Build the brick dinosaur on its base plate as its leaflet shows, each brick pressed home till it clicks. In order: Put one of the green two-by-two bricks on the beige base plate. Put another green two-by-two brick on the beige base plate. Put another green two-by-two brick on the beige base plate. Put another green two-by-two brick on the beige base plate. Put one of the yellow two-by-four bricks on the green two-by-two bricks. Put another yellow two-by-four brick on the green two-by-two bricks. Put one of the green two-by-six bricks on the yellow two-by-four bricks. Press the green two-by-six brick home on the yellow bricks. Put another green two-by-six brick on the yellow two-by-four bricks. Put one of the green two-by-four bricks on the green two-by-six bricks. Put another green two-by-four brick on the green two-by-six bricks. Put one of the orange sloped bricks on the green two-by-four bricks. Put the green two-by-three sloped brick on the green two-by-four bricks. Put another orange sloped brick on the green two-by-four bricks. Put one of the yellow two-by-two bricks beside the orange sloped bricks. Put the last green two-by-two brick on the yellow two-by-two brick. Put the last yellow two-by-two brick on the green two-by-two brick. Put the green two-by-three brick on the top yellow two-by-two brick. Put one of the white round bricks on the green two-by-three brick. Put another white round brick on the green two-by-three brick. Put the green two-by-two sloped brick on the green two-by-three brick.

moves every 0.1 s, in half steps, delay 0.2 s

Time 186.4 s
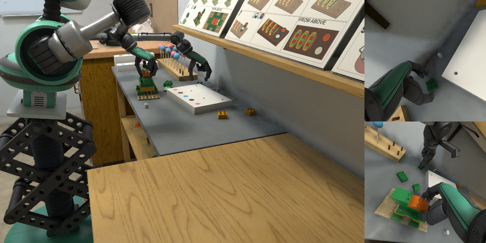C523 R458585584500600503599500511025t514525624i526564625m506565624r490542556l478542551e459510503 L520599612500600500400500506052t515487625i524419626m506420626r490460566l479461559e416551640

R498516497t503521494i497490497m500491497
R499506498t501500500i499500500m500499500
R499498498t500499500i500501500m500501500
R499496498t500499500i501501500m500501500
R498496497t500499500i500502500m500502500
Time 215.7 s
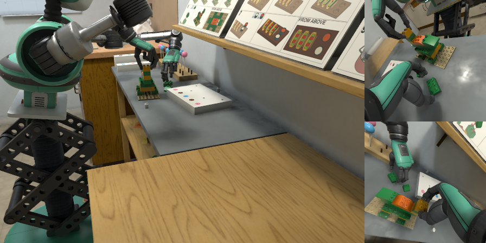C523 R460573575502600502599498512025t515524624i524564626m507565625r490543556l478542551e461510492 L482598617500600500532500595061t515492624i524415626m506415625r490460566l479461560e412554643

R498522501499500503500
hold
hold
L500500507t500502500i500498500m500497500
L499500510t500503500i500497500m500496500
L499500510
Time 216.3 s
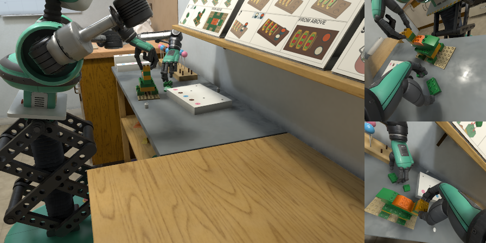C523 R460573575501600503599498512025t514524624i524564625m507565624r490543556l478542551e461510491 L482598617500600500532500595061t515492624i524415626m506415625r490460566l479461560e412554643

hold
R500522500498500501500
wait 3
L504502502
hold
L504502502
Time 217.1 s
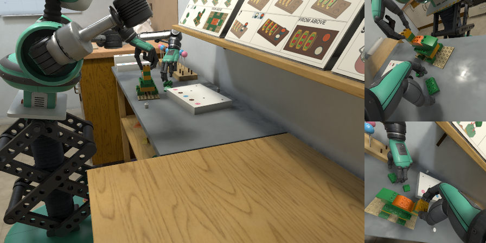C523 R460573575501600503599498512025t514524624i524564625m506565624r490543556l478542551e461510491 L481598618500600500532500595067t515494624i524412626m506412625r490460566l479461560e411554644

hold
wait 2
R497514499t502521495i499489497m499491497 L503516501t500494500i500504500m500505500
R497508499t500499500i500499500m500499500 L503530501
R500504500i500501500m500501500 L503534501500498500500t500494500m500505500
R498502501t500499500i500501500m500501500 L500524500t500495500i500504500m500505500
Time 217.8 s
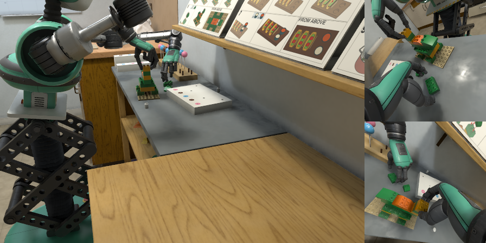C523 R460573575501600503599498512025t514524624i524564626m506565625r490543556l478542551e461510491 L481599619500600500532500595066t515494624i524413626m506412625r490460566l479461560e412554643

R497500499t500499500i500502500m500502500 L499512498t500496500i500504500m500505500
R497494499t500498500i500503500m500503500 Lt500496500i500504500m500505500
R499474498t501494500i499510500m500509500r500498503l500499503 Lt500496500i500505500m500505500
R502454489500504500500t501494500i500511499m500510500r500497504 Lt500496500i500505500m500505500
R505452449500516500500t501496500m500507500r500498507l501498506 Lt500496500i500505500m500505500
